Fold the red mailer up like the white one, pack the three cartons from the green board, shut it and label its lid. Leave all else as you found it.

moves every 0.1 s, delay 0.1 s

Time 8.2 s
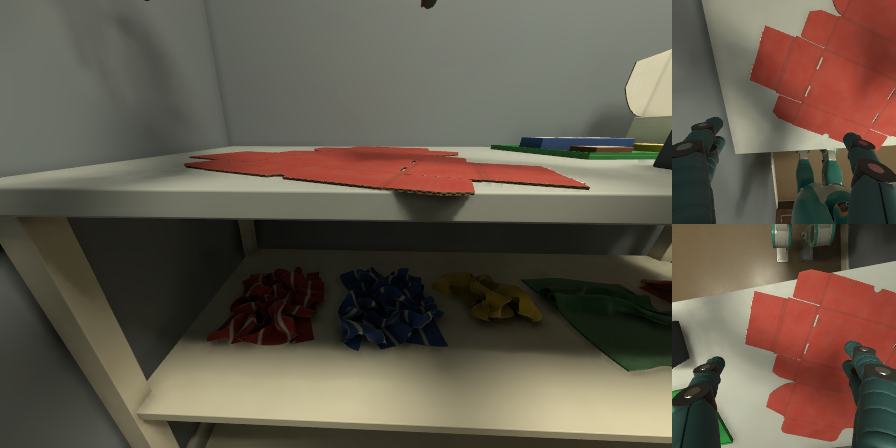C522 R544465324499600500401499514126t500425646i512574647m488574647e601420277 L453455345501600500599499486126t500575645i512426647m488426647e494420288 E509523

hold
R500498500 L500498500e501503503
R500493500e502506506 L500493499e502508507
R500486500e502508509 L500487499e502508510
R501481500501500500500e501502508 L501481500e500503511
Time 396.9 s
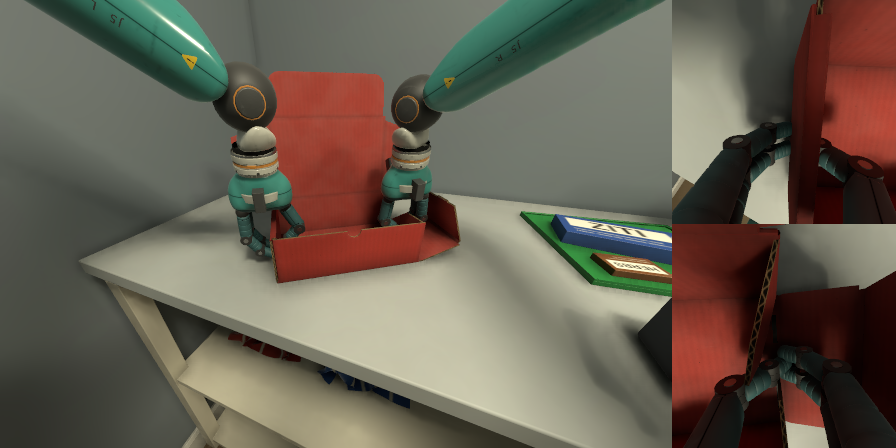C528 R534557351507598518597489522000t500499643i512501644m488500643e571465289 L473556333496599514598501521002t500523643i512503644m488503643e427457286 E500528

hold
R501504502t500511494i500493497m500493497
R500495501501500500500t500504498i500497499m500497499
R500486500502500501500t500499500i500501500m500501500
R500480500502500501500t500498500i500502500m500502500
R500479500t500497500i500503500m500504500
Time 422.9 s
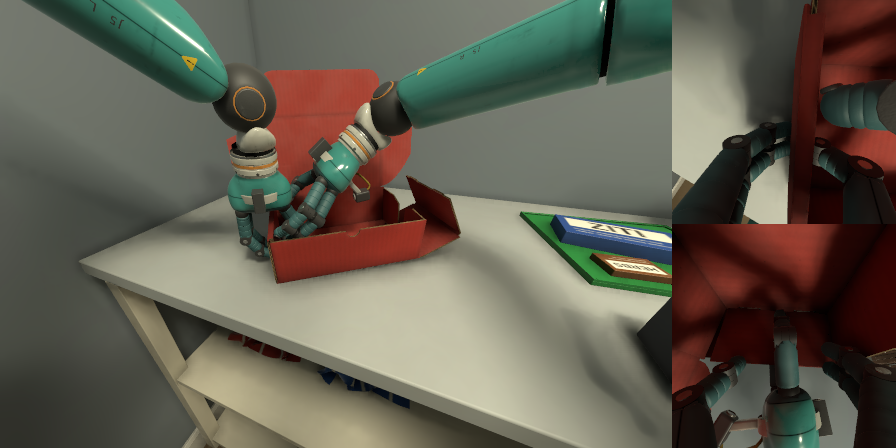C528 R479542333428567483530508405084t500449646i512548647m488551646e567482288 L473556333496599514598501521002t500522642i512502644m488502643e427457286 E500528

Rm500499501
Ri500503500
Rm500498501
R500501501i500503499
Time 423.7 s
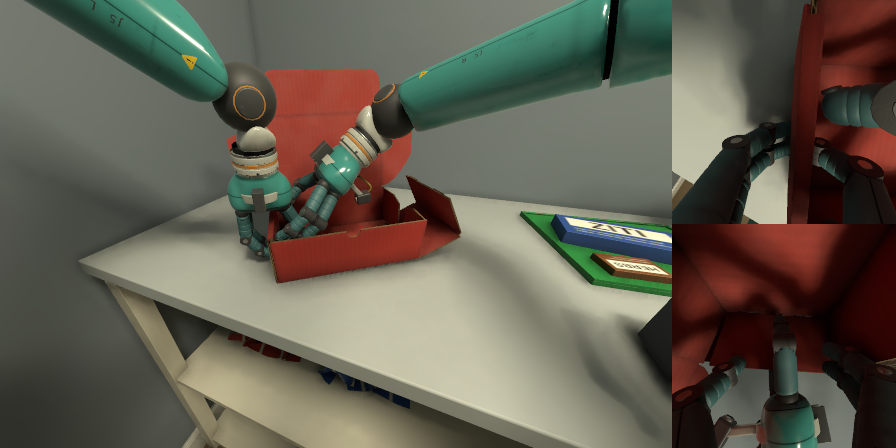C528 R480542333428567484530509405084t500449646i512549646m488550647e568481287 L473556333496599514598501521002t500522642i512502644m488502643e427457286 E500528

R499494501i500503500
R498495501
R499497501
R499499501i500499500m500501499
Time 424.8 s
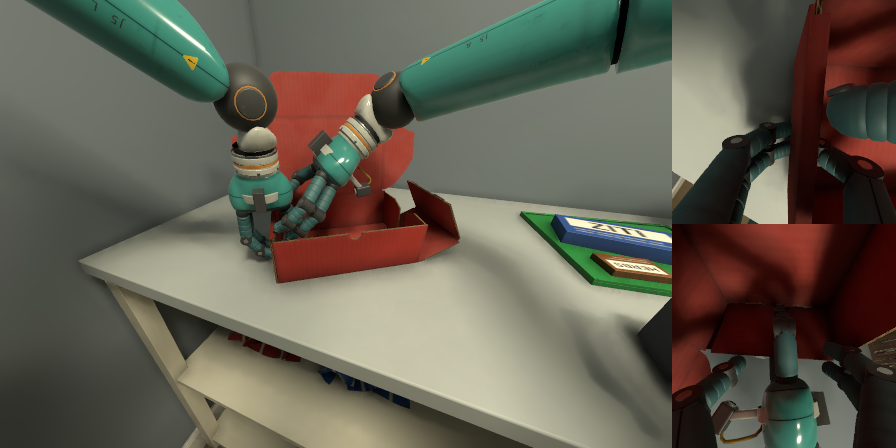C528 R480538333428567484530509405084t500449646i512550646m488550646e569479288 L473556333496599514598501521002t500522642i512502644m488502643e427457286 E500528

R498501501
R497501500
R496501500
R496502501
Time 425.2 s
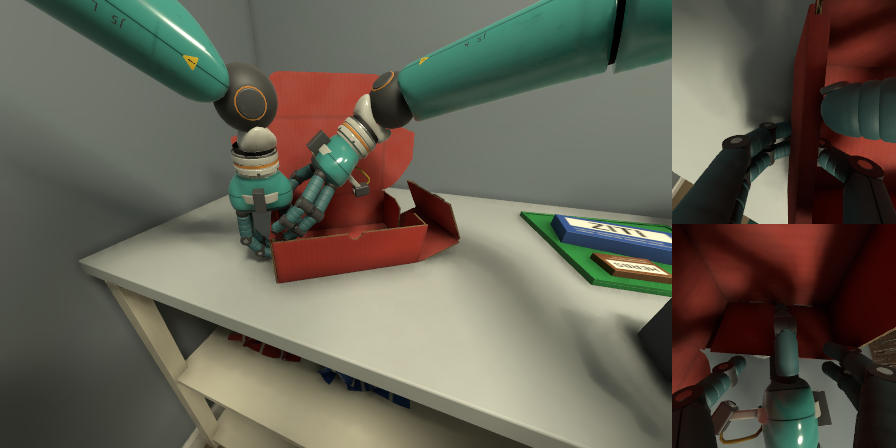C528 R479538332428567484530509405084t500449646i512550646m488550646e569479288 L473556333496599514598501521002t500522642i512502644m488502643e427457286 E500528

hold
hold
hold
R500504501
R500507501
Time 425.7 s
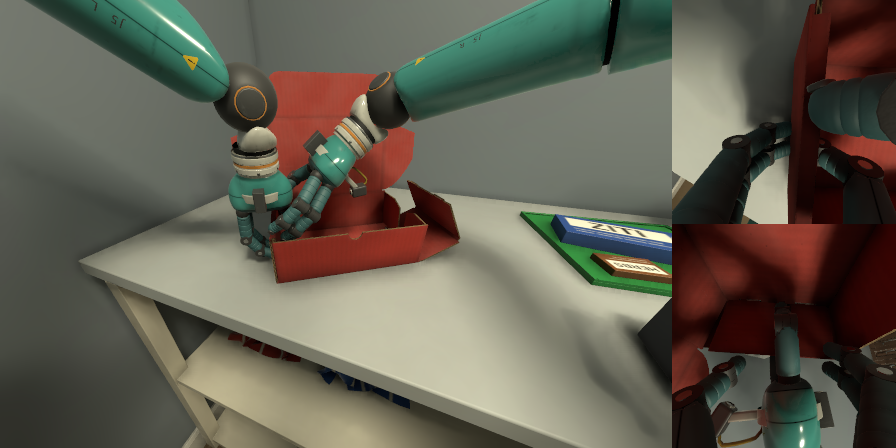C528 R478538332428567484530509405084t500449646i512550646m488550646e568479288 L473556333496599514598501521002t500522642i512502644m488502643e427457286 E500528

R500508501
R500511501500500500500m500500501
R500513501
R501515502
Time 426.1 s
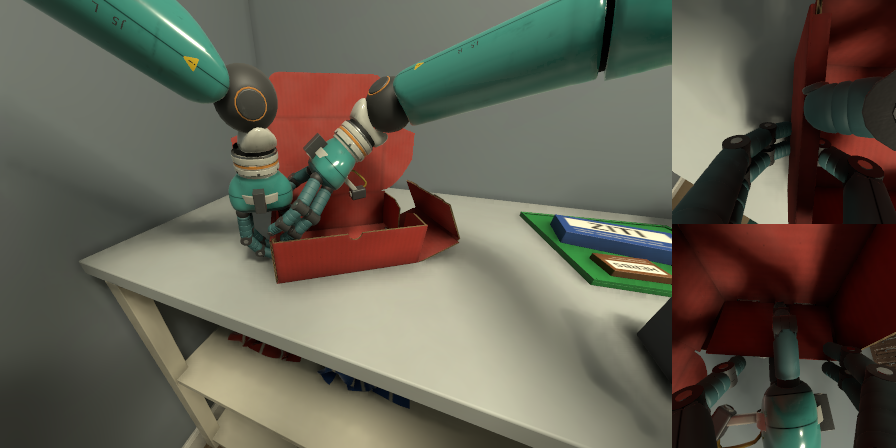C528 R477539332427566483530509405084t500449645i512550646m488550646e567481288 L473556333496599514598501521002t500522642i512502644m488502643e427457286 E500528

hold
hold
R504513502
R506513502
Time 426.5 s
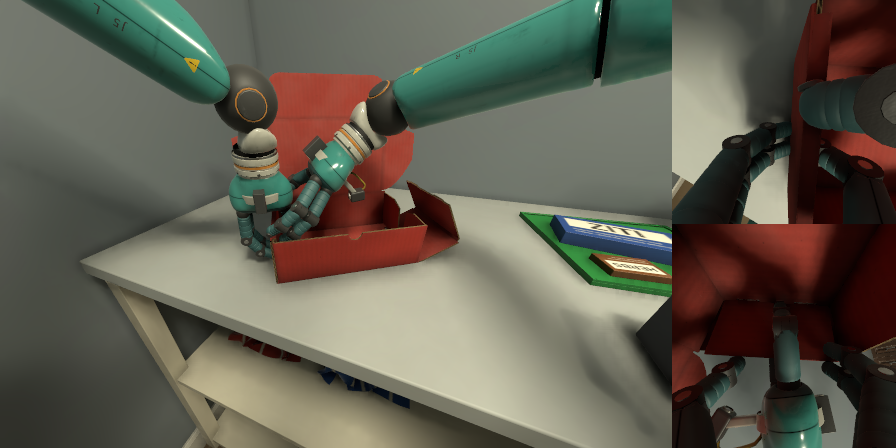C528 R477540332427566483530509405084t500448645i512550646m488549646e567481288 L473556333496599514598501521002t500522642i512502644m488503643e427457286 E500528

R507514503
R507516503i500500501
R508518504t500502501m500502501
R508520504
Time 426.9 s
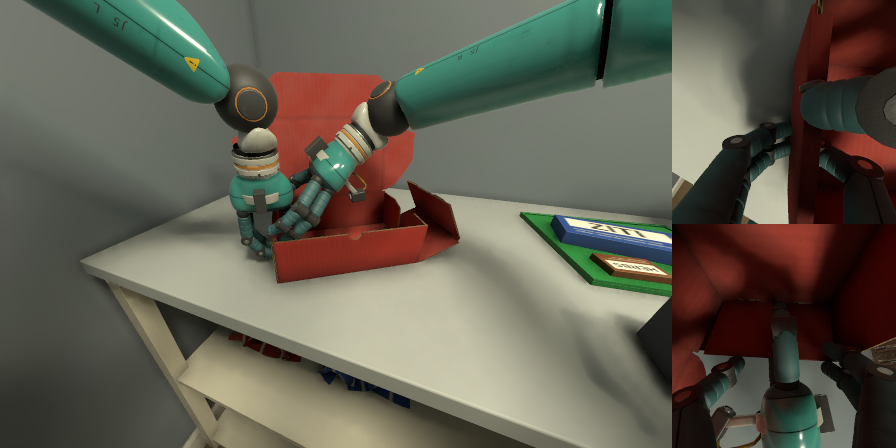C528 R478539332426565483530509405084t500448645i512550646m488549647e567482288 L473556333496599514598501521002t500522642i512503644m488503643e427457287 E500528

Rt500502500
R508521503m500502500
hold
hold
R507517503t500502500 L498511498
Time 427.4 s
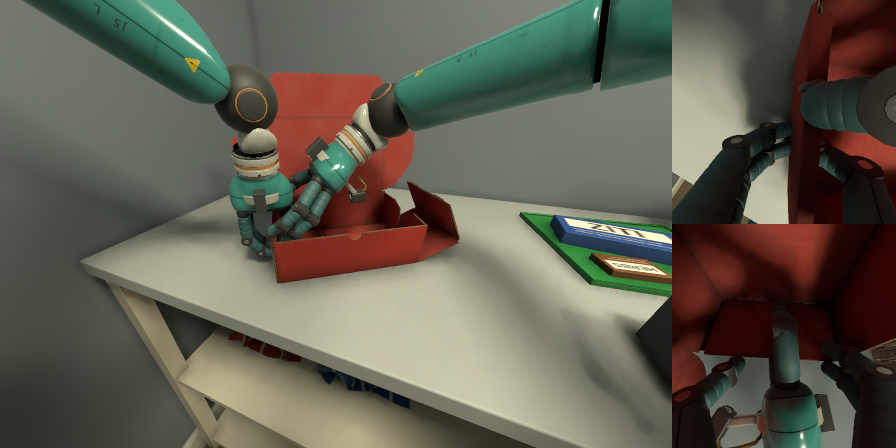C528 R478540333426565482530508405084t500448645i512550647m488549647e567482288 L473556333496599514598501521002t500522642i512503644m488503643e427458287 E500528

R506514503m500503500 L498508498
R505510503 L498505498
R505507502t500503501 L498503498
R505506502
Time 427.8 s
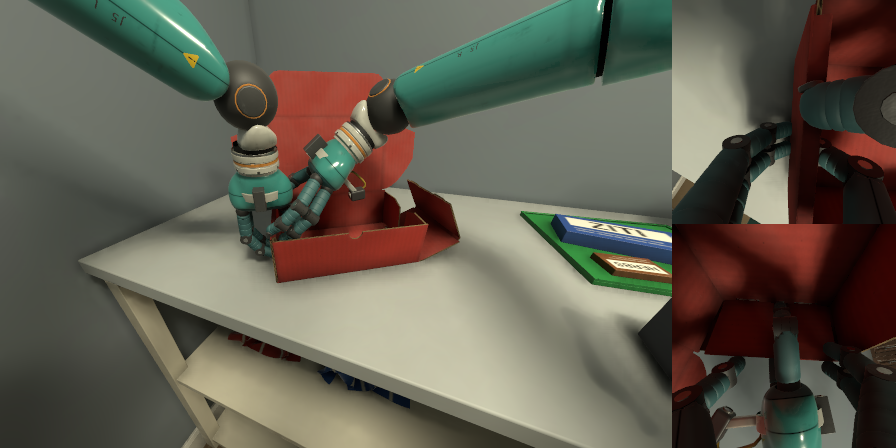C528 R477539332427566483530508405084t500449645i512550647m488550647e567481288 L473555333496599513598502521003t500523643i512503644m488503643e427457286 E500528

hold
Rm500502499
Ri500500499
Rt500504500i500497500m500497500 L498504498t500478492i500516491m500514492
